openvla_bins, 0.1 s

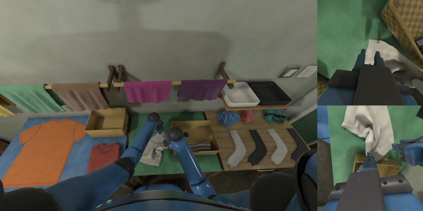R 62 247 784, -8 48 88, -47 -79 39, 2. L 3 193 931, 14 52 84, 64 61 -48, 29. Base. Head -3 52. Camera 1684, 0 -62 -78

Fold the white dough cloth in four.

128 128 128 128 128 128 1 133 130 133 128 128 128 79 128 128 128 128 128
